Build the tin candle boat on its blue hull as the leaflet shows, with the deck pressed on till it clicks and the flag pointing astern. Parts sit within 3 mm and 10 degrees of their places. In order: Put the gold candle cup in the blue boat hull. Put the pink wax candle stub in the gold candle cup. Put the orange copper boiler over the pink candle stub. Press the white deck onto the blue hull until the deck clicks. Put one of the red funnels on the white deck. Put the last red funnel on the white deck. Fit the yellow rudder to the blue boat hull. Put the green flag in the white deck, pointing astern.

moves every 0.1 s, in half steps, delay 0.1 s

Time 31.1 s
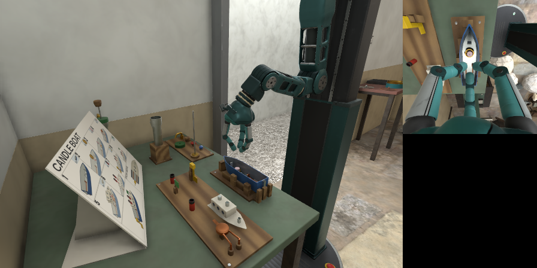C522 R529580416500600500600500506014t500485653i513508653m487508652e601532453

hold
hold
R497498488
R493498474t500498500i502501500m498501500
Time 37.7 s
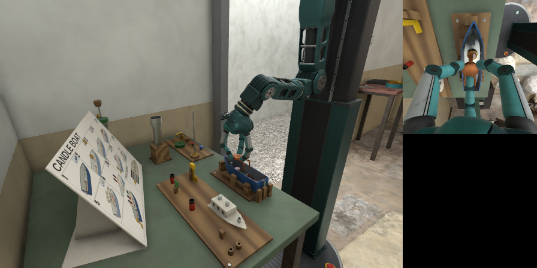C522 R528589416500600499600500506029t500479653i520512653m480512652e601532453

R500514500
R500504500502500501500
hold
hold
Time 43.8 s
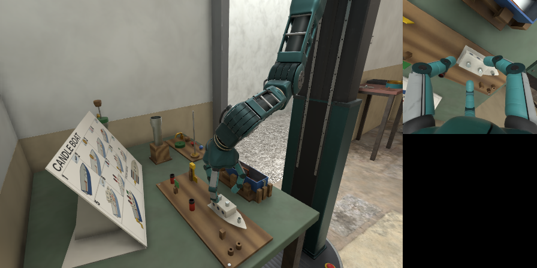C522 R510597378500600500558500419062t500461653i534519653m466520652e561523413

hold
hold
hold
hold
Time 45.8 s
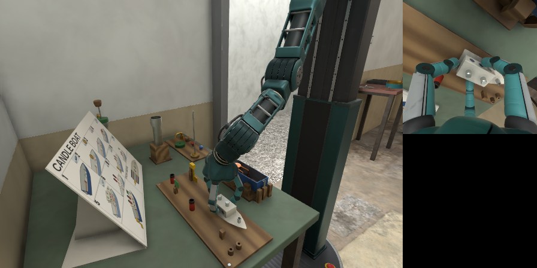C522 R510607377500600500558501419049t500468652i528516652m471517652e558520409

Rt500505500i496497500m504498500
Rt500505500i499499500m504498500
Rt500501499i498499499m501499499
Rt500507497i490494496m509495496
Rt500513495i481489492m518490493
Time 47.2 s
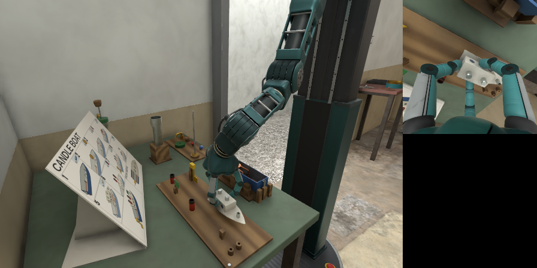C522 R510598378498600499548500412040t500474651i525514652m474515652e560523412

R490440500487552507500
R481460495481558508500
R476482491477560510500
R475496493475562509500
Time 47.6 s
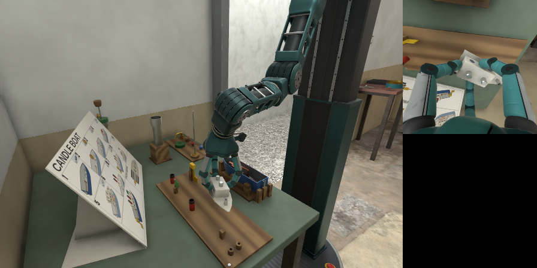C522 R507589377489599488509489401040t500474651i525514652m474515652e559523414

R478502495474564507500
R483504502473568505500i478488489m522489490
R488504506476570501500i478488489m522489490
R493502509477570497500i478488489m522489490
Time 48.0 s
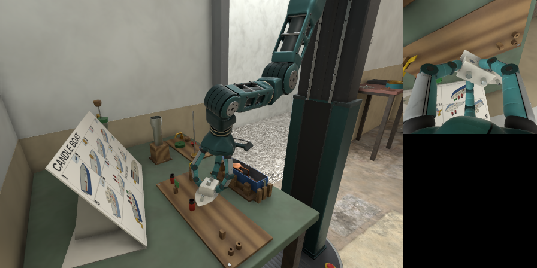C522 R503590377477595478462471413040t500474651i525514652m474515652e558524418

R496502512478570495500i478489489m522489490
R502502517479570494500i478489489m522489490
R505500519479570491500i478489489m522489490
R510498523481570488500i478489490m522489490
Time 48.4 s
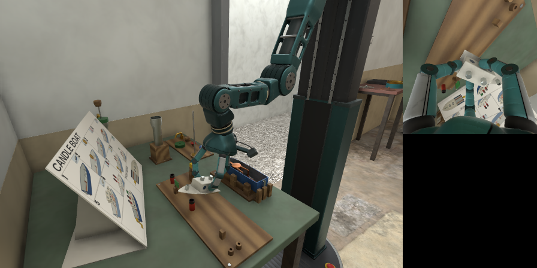C522 R503590380469593478423462449040t500474651i525514652m474515652e559526423

R512496527483570486500i478489490m522489490
R518498529485570483500i478489490m522489490
R521496532485570480500i478489490m522489490
R526496535488570480500i477489490m522490490
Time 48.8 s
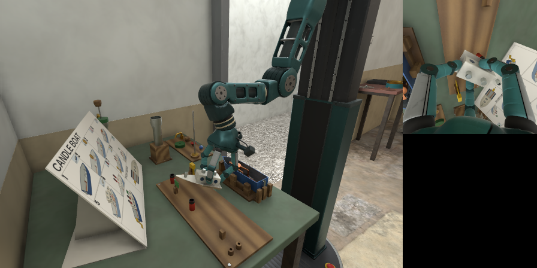C522 R506589386470594483405470500040t500474651i525514652m474515652e563529430

R533496542489570479500i477489490m522490490
R540496547493568477500i477489489m522490490
R546494552494566475500i477489489m522490490
R556496555500562474500i477489489m523490490
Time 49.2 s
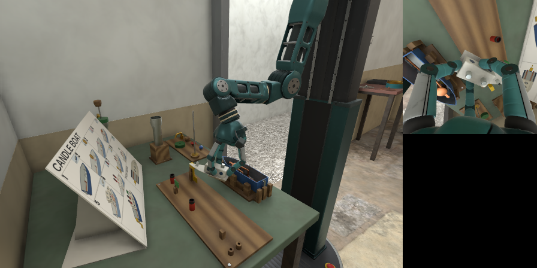C522 R515588396480597490414487549040t500474651i525514652m474515652e571532437

R562498557504556472500i477489489m523490490
R564498555505548474500i477489489m523490490
R558498549507542478500i477489489m523490490
R541498535507530485500i477489489m523490490
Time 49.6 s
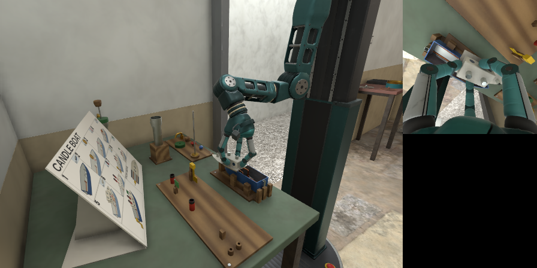C522 R528588408496600498436499577040t500474651i525514652m474515652e582534443

R524498519503518492500i477490489m523490490
R509500507502510497500i477490489m523490490
Ri477490489m523490490
Ri477490490m523490490
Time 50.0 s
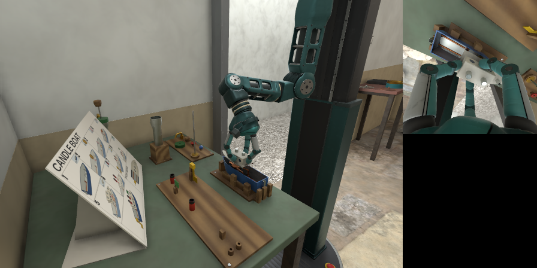C522 R532587410500600500444500583040t500474651i525514652m474515652e585534444

Ri477490490m523490490
Ri477490490m523490490
Ri477490490m523490490
Ri477490489m523491489
Ri477490489m523491489
Ri477490490m523491490
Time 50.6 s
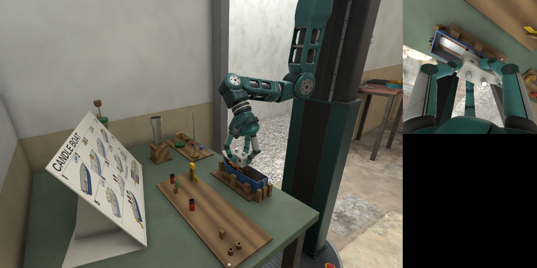C522 R532587410500600501443500582040t500474651i525514652m474515652e585534444

Ri477490489m523491490
Ri477490489m523491490
R499504502i477490489m523491490
R499510502i476490489m523491490
R498512499i476490489m523491490
R498512499i476490489m523491490
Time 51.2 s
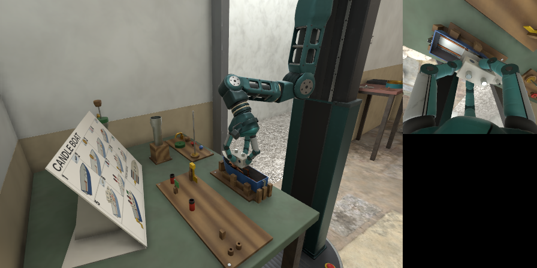C522 R531589410500600501444500583040t500474651i525514652m474515652e584534444

R500510500i476490489m523491490
R500510500i476490489m523491490
R500512500i476490489m523491490
R500512500i476491489m523491490
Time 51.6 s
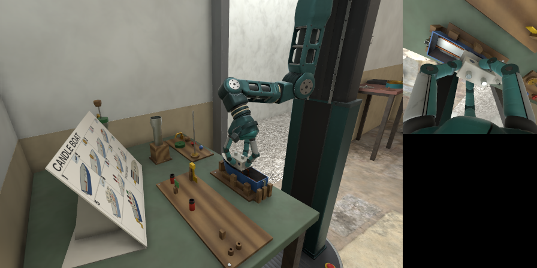C522 R531591410500600501444500583040t500474651i525514652m474515652e584534444

R500510500i476491489m523492490
R500510500i476491489m523492490
R500512500i476491489m523492490
R500514500i476491490m524492490
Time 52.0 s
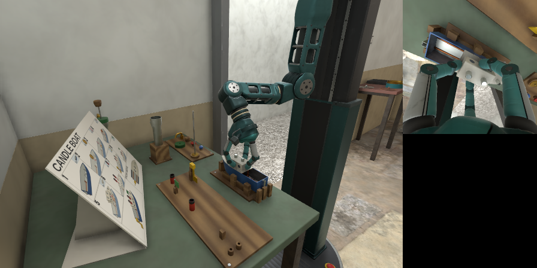C522 R531593410500600500443500582039t500474651i525514652m474515651e584534444

R500518500i477491490m524492490
R500520500t500513495i476491490m523492491
R500522500t500514494i479488490
R499524502
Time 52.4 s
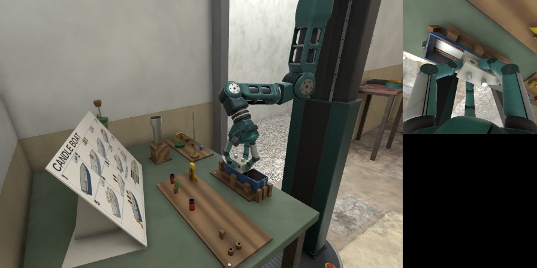C522 R531594410499600500443500582039t500475651i525514651m474515651e584534443

R497500500
hold
hold
hold
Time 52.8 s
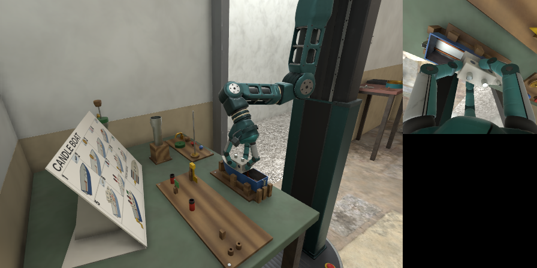C522 R531594410500600501443500582039t500476650i525514651m474515652e584534443

hold
hold
R500500500
hold
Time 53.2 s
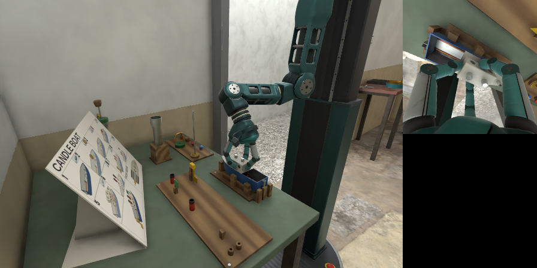C522 R531594410500600501443500582039t500476650i525514651m474515652e584534444

hold
hold
hold
hold
hold
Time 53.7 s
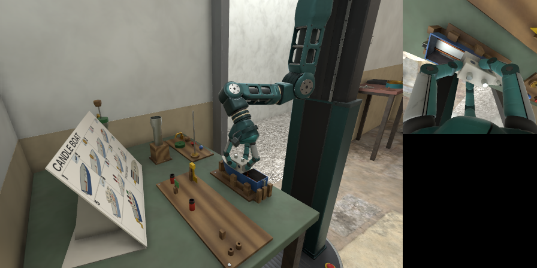C522 R532594410500600501443500582040t500475651i525515652m473515652e584534444

hold
Rt500510496i484491493m516491493
Rt500503499i494497498m506497498
Rt500499500i501500500m499500500
R500500500t500499500
Rt500498500i501501500m499501500
Rt500498500i501501500m498501500
Rt500493500i505503500m495503500
Rt500492501i506503500m494503500
Rt500493501i504502500m497502500
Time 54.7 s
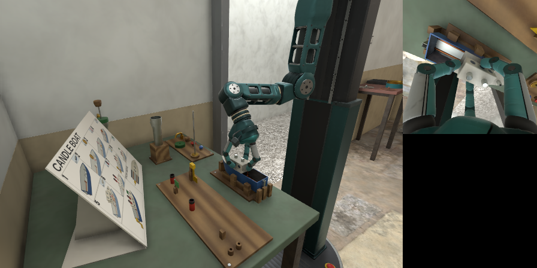C522 R532594410500600501443500582053t500468651i530518652m468518652e584534444

Rt500495501
R500498500t500497501
R499490502i500500501
R498478503
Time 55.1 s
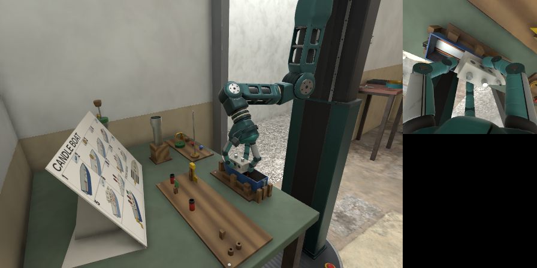C522 R531593410500600501443500582058t500463652i532518652m467519652e584534444

R496460499498504499500
R492448494498506499500
R478452485500514500500
R464466474500524500500t500503500i497498500m502499501
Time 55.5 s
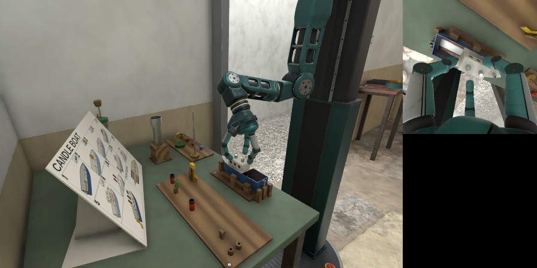C522 R529584409500600500448500586058t500463652i532518653m467519652e582534443

R453484463500532500500t500508500i492496500m506496501
R447496458500538500500t500512500i489494500m510494500
R444500458500540500500t500511500i491495500m511494500
R444500458500540500500t500505500m505497500
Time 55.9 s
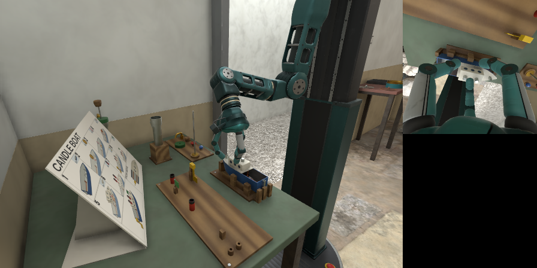C522 R518582400501600500473500596037t500474652i523513653m476514653e574533440

R444500458499538502500t500503500m505497500
R444498458499538502500t500504499i494497498m505497498
R444502458499540502500t500501500i499499500m502499500
R445510457499540502500
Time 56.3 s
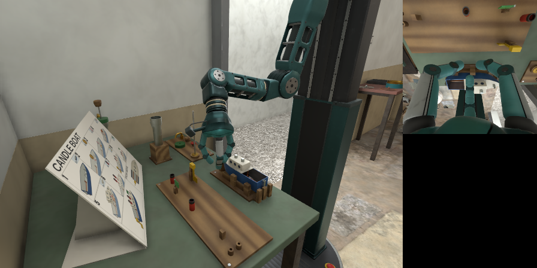C522 R506582391501600500502500600026t500478652i518510652m481511652e566531435

R444524458499540502500
R444540458499538502500
R447556461499536502500
R453564463500534503500
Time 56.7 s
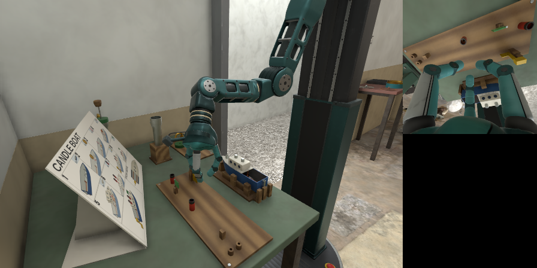C522 R494590382501600500530500595029t500477652i519511653m480512653e557527429

R465552473500526503500
R480532484499516502500
R491514495
R497506500
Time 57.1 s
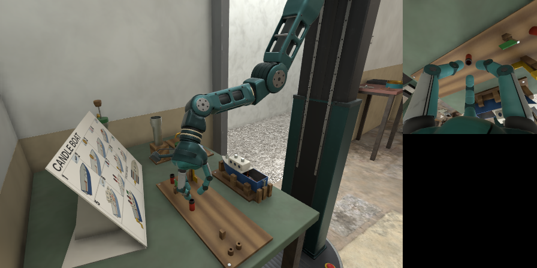C522 R489598378501600499542500591029t500477652i519511653m480512653e552524425

R500500500500500503500
hold
hold
hold
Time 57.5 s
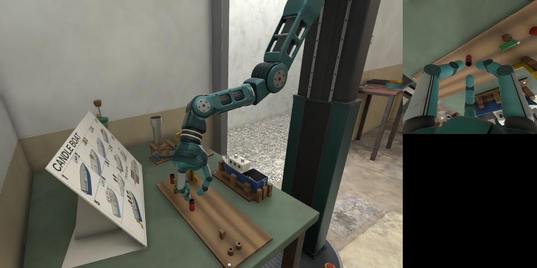C522 R489598378500600500543500590029t500477652i519511653m480512653e552524425

hold
R500510500
R500518497
R498524496
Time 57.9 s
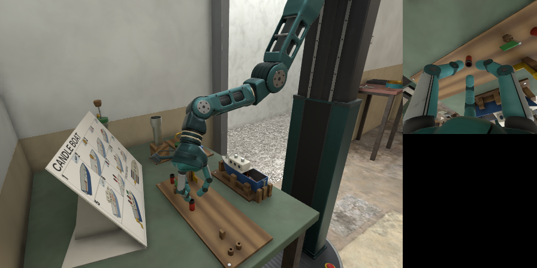C522 R489600378500600500543500590029t500477652i519511653m480512653e552523425

R498526496
R501524498
R501518498
R500510500
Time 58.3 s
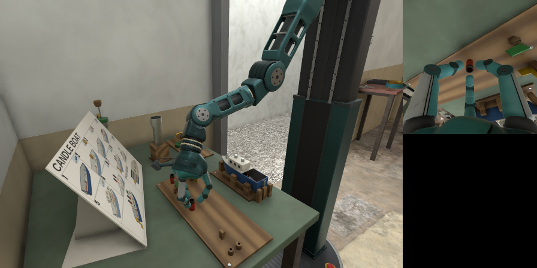C522 R489605377500600500543500590029t500477652i519511653m480512653e550522423

R500506500
hold
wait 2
Rt500505500i495497500m505497500
hold
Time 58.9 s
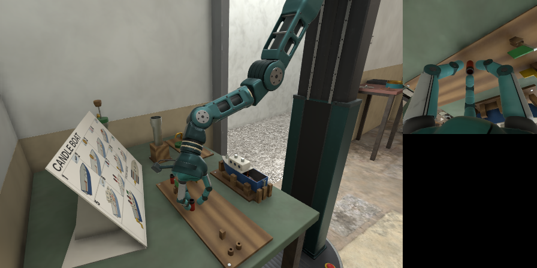C522 R489605377500600500542500591029t500477652i519511653m480512653e549522423

Rt500505500i495497500m505497500
Rt500505500i495497500m505497500
Rt500505500i495497500m505497500
Rt500505500i495497500m505497500
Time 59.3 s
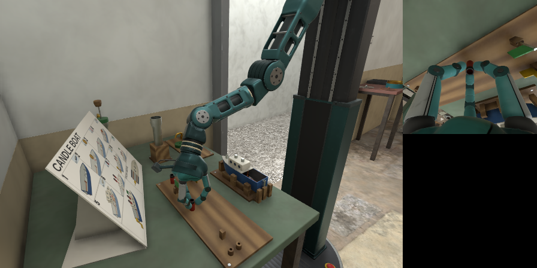C522 R489605377500600500542500591015t500484653i513508653m486508653e549522423

Rt500502499i496498498m504498498
Rt500505497i492495495m508495495
Rt500506496i490495494m510494494
Rm509495495
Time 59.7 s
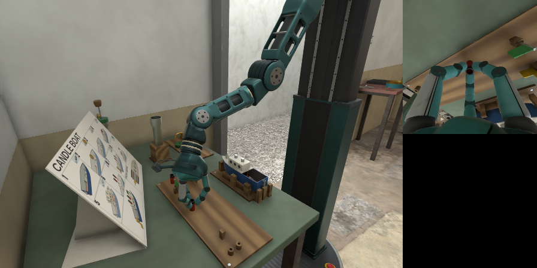C522 R489605377500600500542500591013t500485653i512507653m487507653e549522423

Ri492495495
hold
R500494500
R502486501
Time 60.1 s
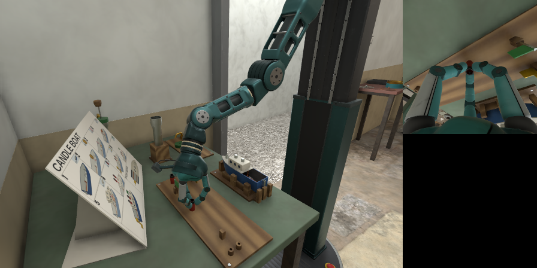C522 R489605377500600500542500591012t500485652i512507653m487507653e549522423

R509472507500498500500
R520452516500496500500
R536438528500494500500
R552432541500492500500
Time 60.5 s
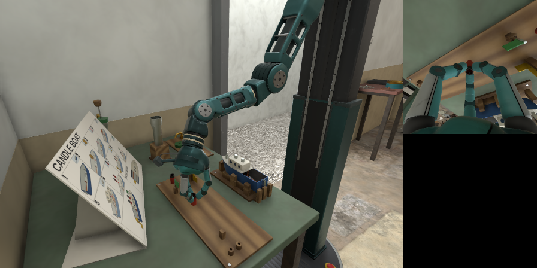C522 R492597379499600499541501591012t500485652i512507652m487507653e557527428

R561434548501490498500
R566436552501490498500
R569446554501488498500
R574458558501488498500
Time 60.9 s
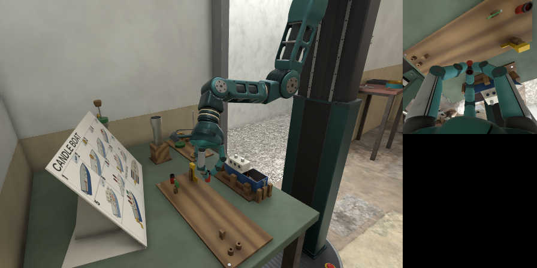C522 R505583389499600499534501594012t500485652i512507652m487507653e572532437

R577472558501488498500
R578486559501486498500
R574496558501486498500
R568502553501488498500
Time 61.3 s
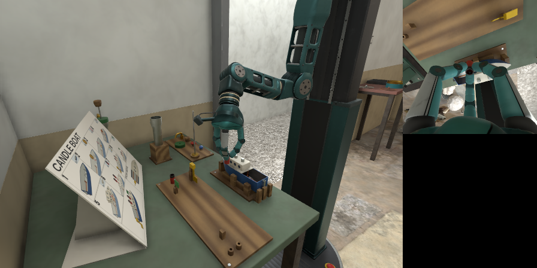C522 R521578402499600499525501597012t500485652i512507652m487507653e588534445

R555502541501492498500
R536500526501494498500
R517500514
hold
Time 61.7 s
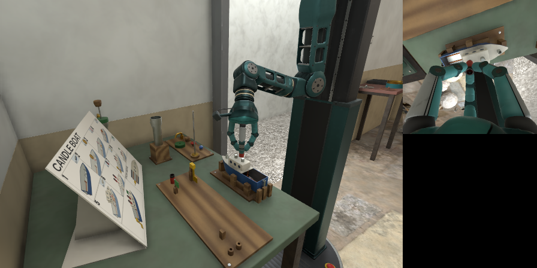C522 R531578410499600499519501598012t500485652i512507652m487507653e597533447

R502502501
hold
R500500500
hold
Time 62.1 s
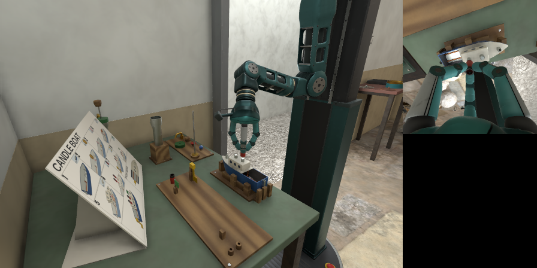C522 R532578410500600500519500598012t500485652i512507652m487507653e597533447

hold
hold
R500502500
R501506498
R503510500500498500500
